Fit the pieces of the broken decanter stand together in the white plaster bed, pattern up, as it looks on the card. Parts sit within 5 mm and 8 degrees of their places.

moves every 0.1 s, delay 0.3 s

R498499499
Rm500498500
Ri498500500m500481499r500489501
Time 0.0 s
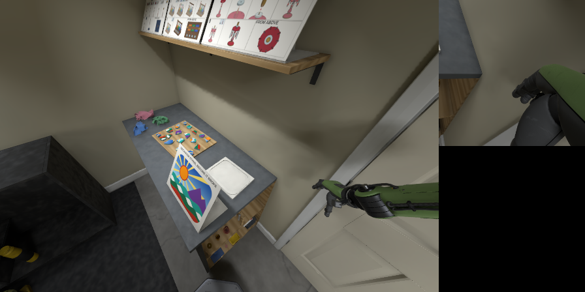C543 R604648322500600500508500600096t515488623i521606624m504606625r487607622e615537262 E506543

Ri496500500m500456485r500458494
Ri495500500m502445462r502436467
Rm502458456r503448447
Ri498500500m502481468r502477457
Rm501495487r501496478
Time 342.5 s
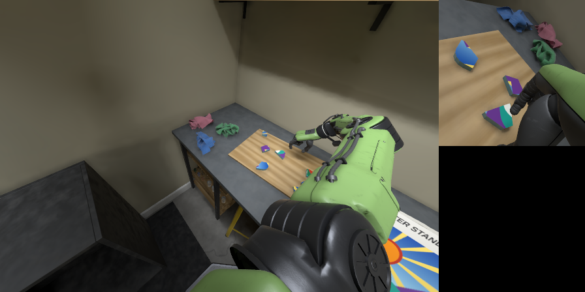C546 R602644382503600508409500541028t515517624i515577625m506544574r490540566e595565312 E460545

B543500500
B533500500
B522500501
B511500500
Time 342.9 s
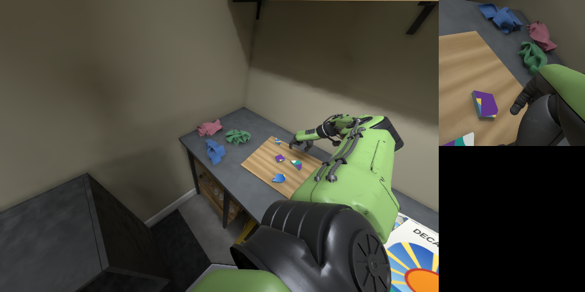C546 R603644381503600508409500541028t515517624i515577625m506544574r490540566e595565312 E460545

hold
hold
hold
hold
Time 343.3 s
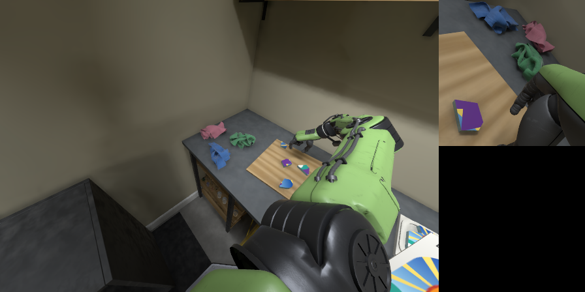C546 R603644381503600508409500541028t515517624i515577625m506544574r490540566e593565314 E460545

hold
hold
hold
R503501504504504500500
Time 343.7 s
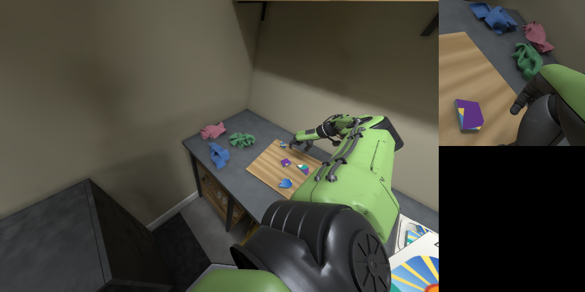C546 R602644382503600508409500541028t515517624i515577625m506544574r490540566e593565314 E460545

R508503512509509499500
R513505520513514499500
R516506525516517499500
R519505528518520499500
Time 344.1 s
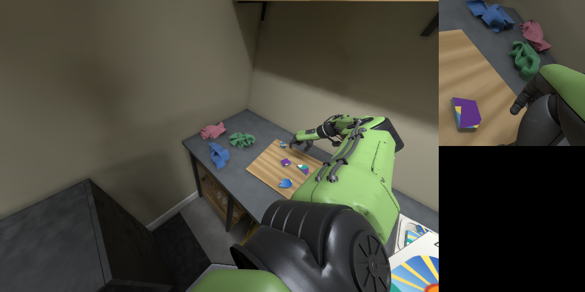C546 R604644383503599511410498544028t515517624i515577625m506544574r490540566e593565314 E460545

R520504530519522499500
R520503531518523499500
R519502530517524499500
R518501529516525499500
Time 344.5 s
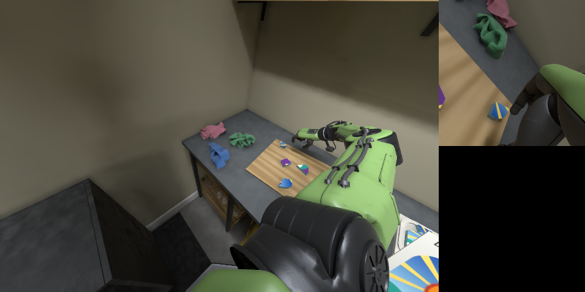C546 R611646395509595531424487563028t515517624i515577625m506544574r490540566e596571310 E460545

R516500527515526499500
R514500524513527500500
R513500521511528501500
R510500518509528502500
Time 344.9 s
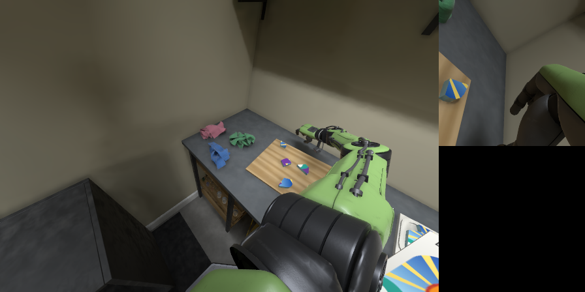C546 R619646408523586546448470580028t515517624i515577625m506544574r490540566e595579308 E460545

R507500515507529503500
R502500512504529504500
R498500509502529505500
R492501506499528506500
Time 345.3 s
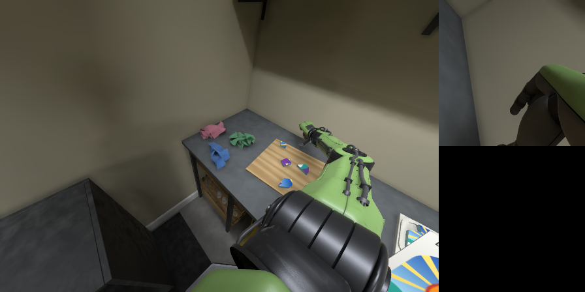C546 R625646417539580546483458589028t515517624i515577625m506544574r490540566e590588310 E460545

R487501502497527508500
R481500499494526510500
R476498495492526512500
R469496492490524514500
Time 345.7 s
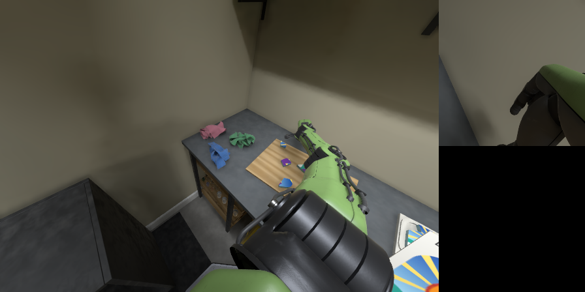C546 R624646420547583529523457587028t515517624i515577625m506544574r490540566e581593315 E460545

R465494488488522514500
R463493486487518514500
R464492485488514513500
R470492487490510510500e485487513
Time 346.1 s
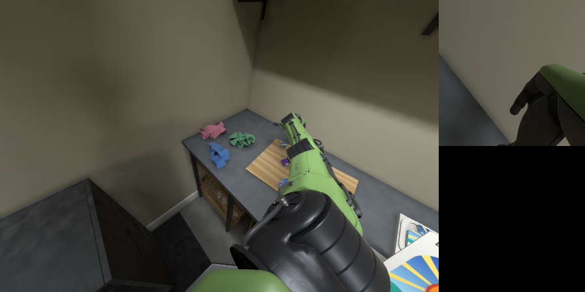C546 R614646418537593503558474577028t515517624i515577625m506544574r490540566e569593324 E460545

R477493489492507508500
R487497493495504504500
hold
R499500497
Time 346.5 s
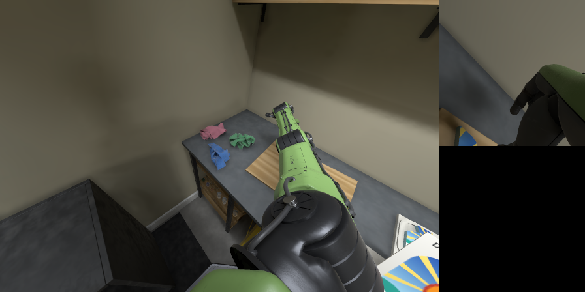C546 R600644412521596482574497567028t515517624i515577625m506544574r490540566e561588330 E460545

hold
R499501498
R499506498e500503501
R499514498e499511501
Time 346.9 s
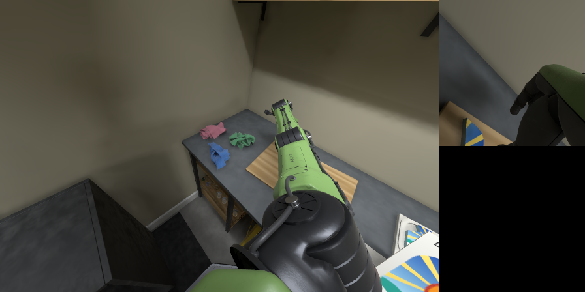C546 R598643411518596479576500565028t515517624i515577625m506544574r490540566e559587331 E460545

R499522498e499518501
R499526499e499521501
R499524499e499521501
R499521499e500520501
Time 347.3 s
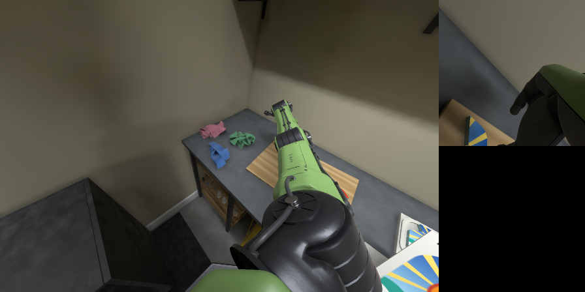C546 R598644411518596479576500565028t515517624i515577625m506544574r490540566e559586331 E460545

R499513499e501517501
Re501509501
R499500498
hold
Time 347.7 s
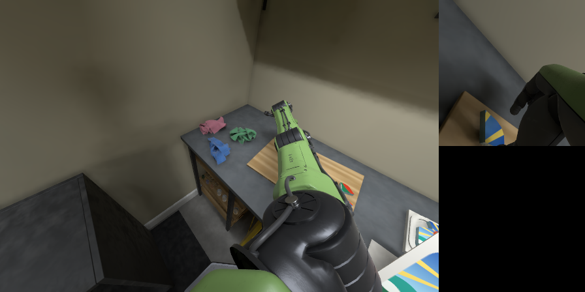C546 R598644411518596479576500565028t515517624i515577625m506544574r490540566e559586331 E460545

hold
hold
R497504499500500501500
R496508499501500501500
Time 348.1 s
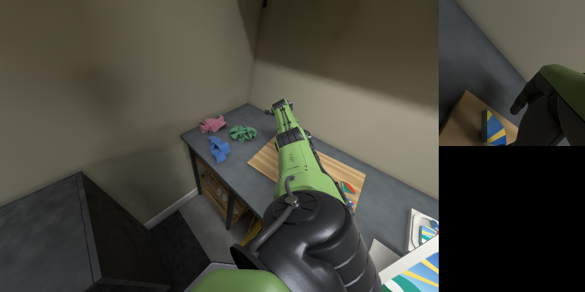C546 R598643411518596479576500565028t515517624i515577625m506544574r490540566e559587331 E460545

R496510498
R497510498
R498510498501500501500
R499509498
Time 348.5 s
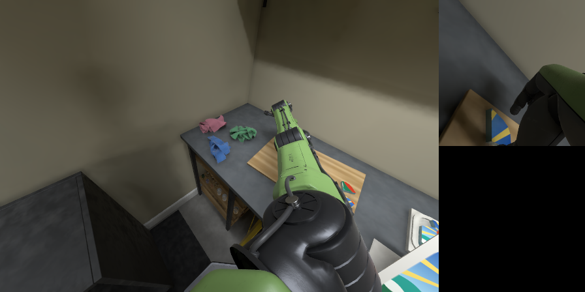C546 R597645411517596479576501565028t515517624i515577625m506544574r490540566e559587331 E460545

R499507498
R499505498
hold
hold
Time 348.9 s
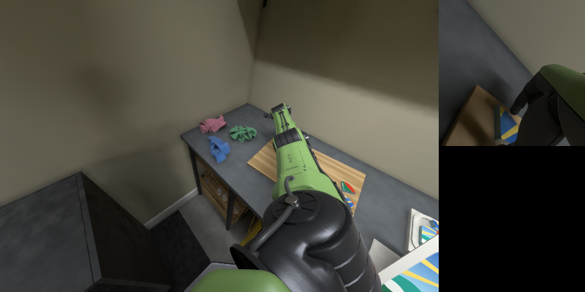C546 R597648411516597480576501565028t515517624i515577625m506544574r490540566e558588331 E460545

hold
Rt500508500i500491500
Rt500512500i500488500
Rt500511500i500489500
Rt500502499i501497499
Rt501505499i502493498m500500498r500500498
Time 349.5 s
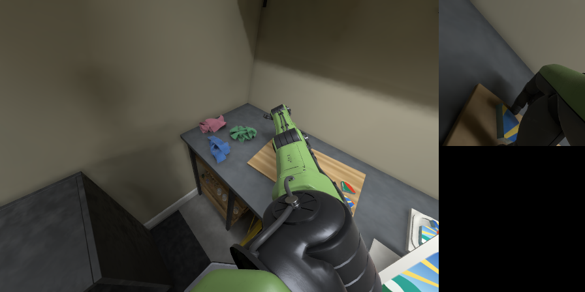C546 R597649411516597480576501565026t515518624i515575625m506544574r490540566e558588331 E460545

R499500499500500500500t501510498i502489497m500500497r500500497
R499498499t501511498i501490498m500500497
R499495499t501512498i501489498m500500497r500500497
R499490499499500499500m500500497r500500497
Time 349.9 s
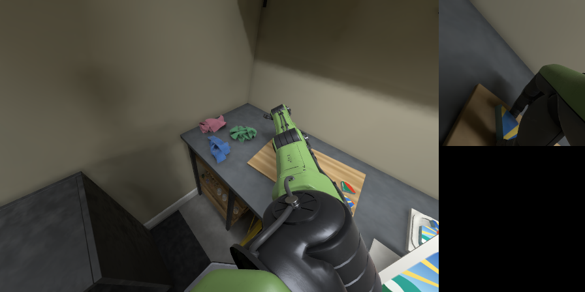C546 R597649411516597480576501565018t515523624i515569625m507544574r490540566e558588331 E460545

R499484498i501489497m500500497
R499485498499501499500m500500497r500500497e503497500
R498491498
R498499498499500500500m500500497r500501497
